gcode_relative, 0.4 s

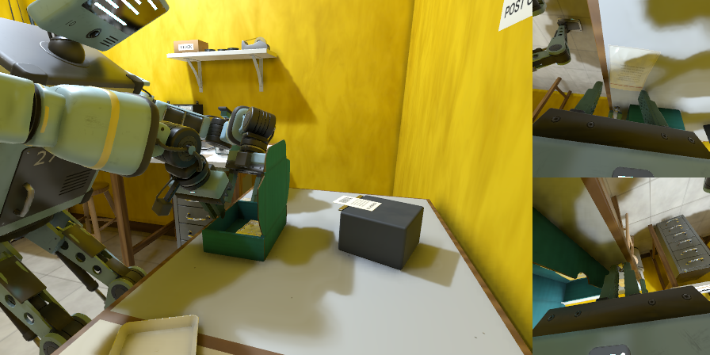R 522 -44 782, 12 57 -82, -98 20 0, 11. L 542 58 779, -12 -45 -88, 97 -25 -1, 64. Base. Camera 763 -614 1028, -22 94 -26, 97 22 0

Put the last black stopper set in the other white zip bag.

T1 G91 G1 X5.9 Y42.0 Z-1.8 A0.0 B0.1 C-2.2 S8.0
